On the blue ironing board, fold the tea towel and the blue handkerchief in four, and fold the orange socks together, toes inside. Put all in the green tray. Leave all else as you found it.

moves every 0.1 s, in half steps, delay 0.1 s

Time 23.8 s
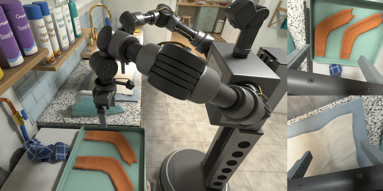C537 R480630489500600500488500401110e533556519 L474618370500600500488500401110e522546332

hold
R500496500 L500496500
R500486500e500488500 L500488500e500488500
R500474500e500474500 L500474500e500474500
R502462500e500460500 L502460500e500462500
R502452500e502454498 L502450500e502454502
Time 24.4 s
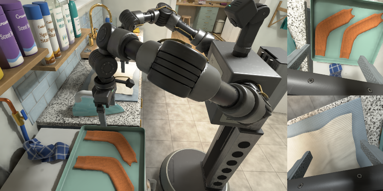C537 R480627489500600500488500401110e533553519 L474616370500600500488500401110e522543332

R502446500e502452498 L502446500e502452502
R500450500e500454498 L500450500e502454502
R500456500e500458500 L500456500e500456500
R500458500e500458500 L500458500e500456500
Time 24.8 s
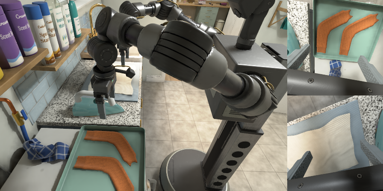C537 R481617489500600500488500401110e533544519 L474605370500600500488500401110e522534333

R500456500e500456500 L500456500e500456500
R500458500e500458500 L500458500e498458500
R500456500e500456500 L500456500e498458500
R500456500e500456500 L500456500e500456500
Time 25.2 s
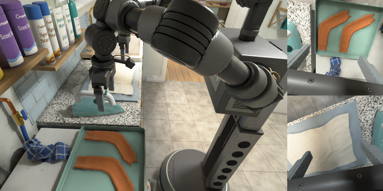C537 R480609489500600500488500401110e533535519 L474597370500600500488500401110e522525333

R500456500e500456500 L500456500e500456500
R502456500e500456500 L502456500e500456500
R502456500e500456500 L502456500e500456500
R500458500e500458500 L500458500e500456500
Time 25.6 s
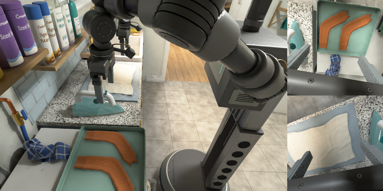C537 R480600489500600500488500401110e533526519 L474588370500600500488500401110e522516333

R500458500e500458500 L500458500e500456500
R500460500e500458502 L500460500e498458500
R500468500e498462504 L500466500e496462496
R500480500e498474504 L500480500e496474496
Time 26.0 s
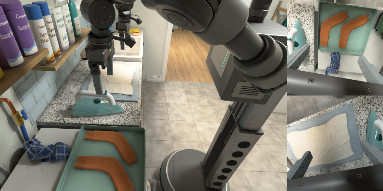C537 R480591489500600500488500401110e533518519 L474579370500600500488500401110e522507333

hold
L500500500
L500498500
hold
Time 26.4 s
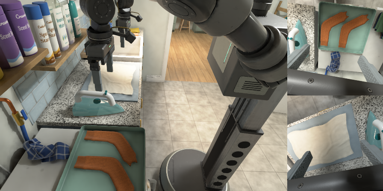C537 R480589489500600500488500401110e533515519 L474577370500600500488500401110e522504332

hold
R518500502500480500500e513484511 L515506510500520500500e508488501
R536502504500456500482e528466523 L530514521500540500482e518476502
R551504508500438500500e539454530 L543520531500556500500e524466505
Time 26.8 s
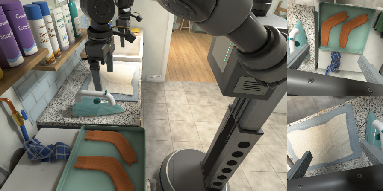C537 R481589489500600500492500400110e534514520 L475577371500600500484500401110e522503332

R557504508500432500475e537462534 L550520536500564500471e518474504
R561504509500428500500e534474538 L552524538500568500500e510486501
R560506507500426500490e532482540 L550526538502568500479e504496500
R555508508500426500500e532486538 L546526537502568500500
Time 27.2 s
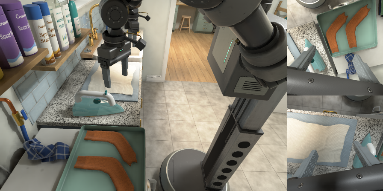C537 R492590491500600500537501407081e541506527 L484582378500600499444499417081e526498333

R555508508500428498489e528488535 L548526537500568500490
R559506508500428498500e529488533 L550526538500568500500
R559506508500428500490e529488531 L550524538500568500489
R559506508500428500500e529490529 L550524538500568500500
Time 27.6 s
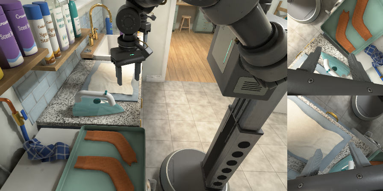C537 R504592492500600500579500438060e547504534 L494588385500600500412499453061e526498335

R556506506500430500494e527492527 L548524535500566500494
R548506505500440498500e522494522 L541522529500556498500
R536504506500454498500e516496518 L530516521500542498500
R520502502500474498500 L517508512500522500500
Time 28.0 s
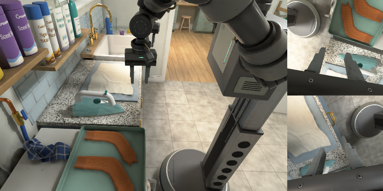C537 R515593494499600500598501482044e552502539 L504592392500600500400500496044e524498339

R508500501500490500500 L506504505502508500500
hold
hold
hold
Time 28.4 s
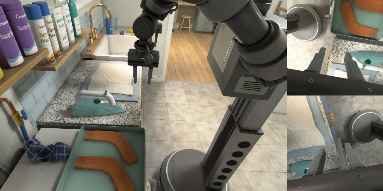C537 R518593495500600500600500494044e553502541 L506594394500600500400500507044e524498339

B500500498
R500500500 B500500492
B500500483
B500500473
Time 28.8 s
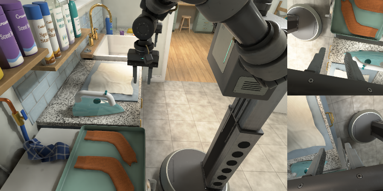C537 R518593495500600500600500493044e554502541 L505594395500600500400500507044e523498340

L502498504 B500500464
R502500504 B500500456
B500500448
B500500441
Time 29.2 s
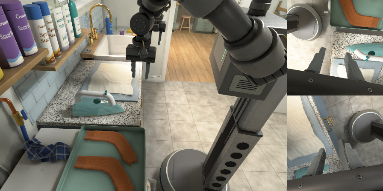C537 R526593505500600500599500483044e566502547 L503594407500600501401500517044e516498350

R502500502 L500500502 B500500435
B500500429
B500500423
B500500422
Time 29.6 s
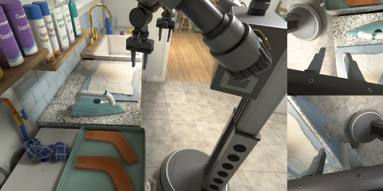C537 R543593522500600500593500465044e591502556 L502594430500600501406500535044e504498372

B500500418
L502498500 B500500417
R502498498 L502498500500502500500 B500500414
B500500416
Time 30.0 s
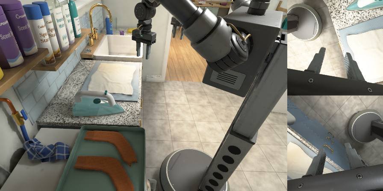C537 R569594539500600500583500444044e624502560 L508594458500600500417500556044e496498402

B500500418
L500500498 B500500420
B500500423
B500500429
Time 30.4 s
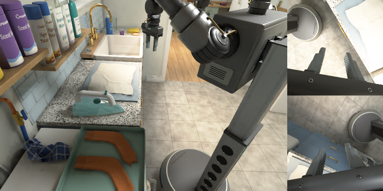C537 R599593549500600500566500425044e657502556 L520594486500600500434500575044e495498434

B500500433
B500500440
B500500447
R498500498 B500500455
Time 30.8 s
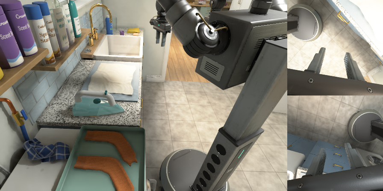C537 R625593551500600500550500414044e683502547 L535594505500600500450500587044e500498459

L498500498 B500500463
R496500500 L496500498500498500500 B500500472
L496500498 B500500481
B500500490
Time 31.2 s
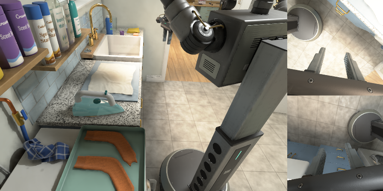C537 R639593550500600500540500408044e697502539 L545594514500600500460500592044e504498473

R496500500 L498500498 B503500497
B510500500
B521500501
B532500501
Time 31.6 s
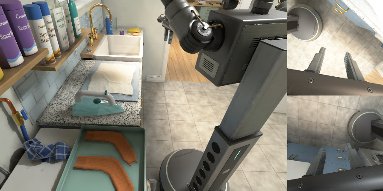C537 R641593550500600501538501408044e698502540 L546593516500600500461500592044e505498476

R499504510 B541500501
L497504510 B550500500
B557500500
B562500500
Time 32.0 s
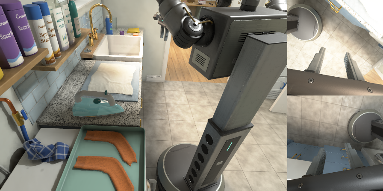C537 R635593566500600501539501408044e692502555 L540593532500600500461500592044e499498492

B566500500
B569500500
R498502504 B568500500
B567500500
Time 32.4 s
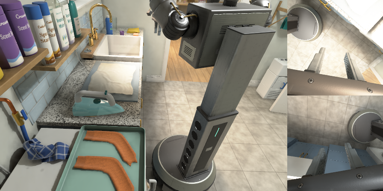C537 R626593592500600500539500408044e683502581 L530593558500600500461500592044e490498518

B565500500
B559500500
B553500500
B545500500
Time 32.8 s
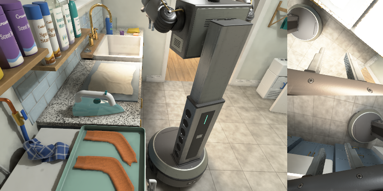C537 R617594618500600500539500408044e674502607 L521594584500600500461500592044e481498543

B536500500
B526500500
B514500500
B505500501
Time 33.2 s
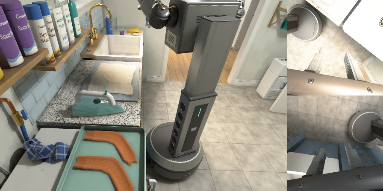C537 R611594634500600500539500408044e669502622 L516594600500600500461500592044e476498558

B500500506
B499500514
B500500524
B500500533
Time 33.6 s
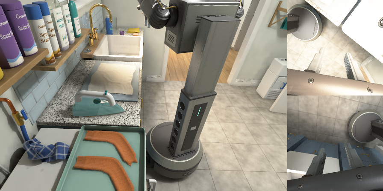C537 R609593634500600500540500408044e666502624 L515593598500600500460500591044e474498557

R494502503 L494502503 B500500541
B500500549
L499498494 B500500556
R498496496 B500500562
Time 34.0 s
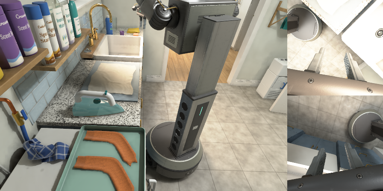C537 R594594636500600500551500414044e652502632 L504594589500600500449500586044e469498543

B500500568
B500500574
B500500577
B500500581
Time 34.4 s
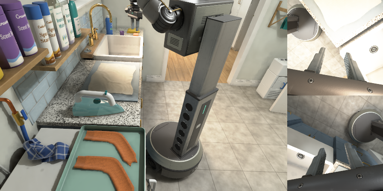C537 R569593633500600500566500425044e626502641 L490593570500600500434500575044e464498518

B500500584
L500500496 B500500585
B500500584
B500500584
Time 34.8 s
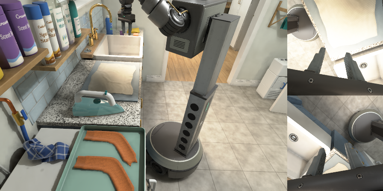C537 R539593623500600500582500443044e593502645 L477594542500600500417500556044e466498486

R500500500 B500500582
B500500579
L502498500 B500500578
B500500572
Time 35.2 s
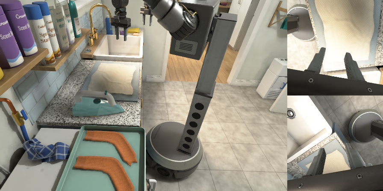C537 R512593606500600500594500465044e560502640 L472594513500600500406500535044e474498456

R502500500 B500500568
B500500562
B500500555
R502500502 L502500502 B500500547
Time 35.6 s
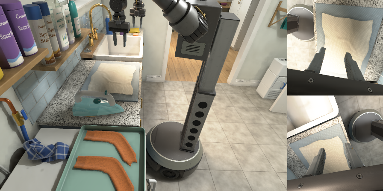C537 R494593588500600500599500485044e534502631 L474594489500600500401500515044e487498433

B500500540
B500500532
R502500502 L500500504 B500500523
B500500514
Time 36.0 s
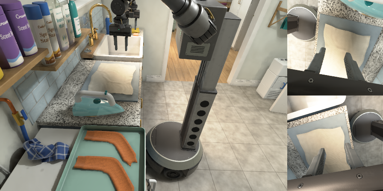C537 R485593575500600500600500497044e519502623 L477594474500600500400500503044e497498421

R502500504
hold
hold
hold
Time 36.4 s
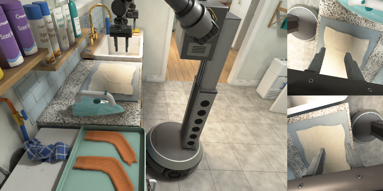C537 R484593573500600500600500499044e516502621 L477594472500600500400500501044e499498418

hold
R498502498 L498504498
R490520501 L492520499
R479544504 L482544500
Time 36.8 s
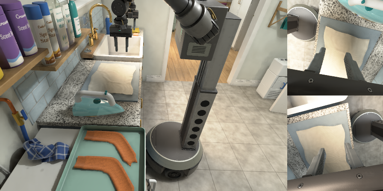C537 R484594573500600500600500499044e517502621 L477594472500600500400500501044e499498419

R463576508 L468574499
R449600510 L458598497
R441614510 L452614497
R439620509e447596488 L450620497e450598515
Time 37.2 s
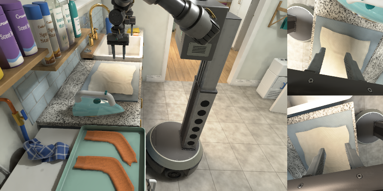C537 R477607574500600500600500499044e509511620 L472607472500600500400500501044e492508421

R441620510 L452620497e456600515
R443620510 L454618497e464596518
R445612510 L454612497500502502500e470598515
R451602511e470586479 L458600497e477598510
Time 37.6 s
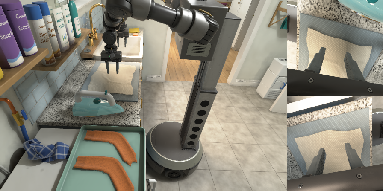C537 R465631576501600500600499499044e499530616 L462631471501600500400501501044e483527424

R461578506e481574488 L468576497
R475550503e489552491 L480548498
R490522503e495524493 L490522499
R498506502e498508498
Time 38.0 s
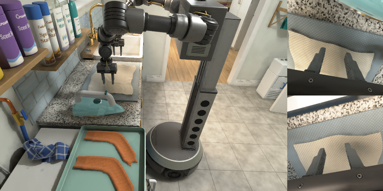C537 R457648578500600500600500499044e495544613 L455648470501600500400501502044e479542426

Re500500500 L502500500
R500500498500500500500 L502500500
hold
hold
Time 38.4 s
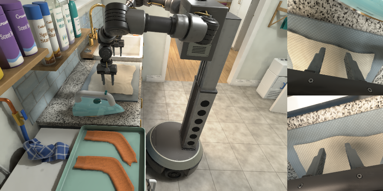C537 R457649578500600500600500499044e494545612 L455649471500600500400500502044e479543427

hold
hold
L502498500
hold
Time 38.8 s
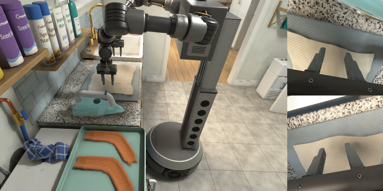C537 R456649578500600500600500499044e494545612 L455649471500600500400500502044e479543427

hold
hold
R499520494 L501520510500498500500
R497542490 L502542520
R498562486 L501564526
